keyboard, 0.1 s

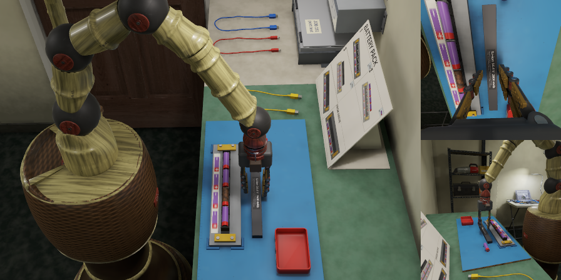R 54 1264 956, 0 100 0, 100 0 -3, 42. Camera 1320, -5 74 67, 100 6 0

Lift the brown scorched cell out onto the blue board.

> a11 r6 s2 x11
